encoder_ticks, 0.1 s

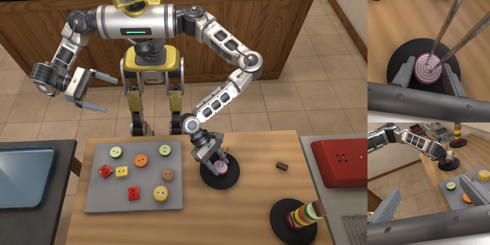R joints 39 35 -14 123 -81 76 -20, 385 -66 1116, 12 93 -34, 99 -14 -4, 110. L joints 85 44 -103 96 -139 88 110, 552 317 901, 46 54 -71, 77 -64 1, 50. Torso joints 400. Camera 881 213 1732, -53 -3 -85, -2 100 -3
2486,2452,1886,3446,1130,2910,1823,110,3014,2548,880,3140,468,3045,3305,50,400

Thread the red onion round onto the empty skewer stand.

2489,2450,1884,3442,1128,2910,1822,110,3006,2546,877,3130,471,3032,3303,45,399
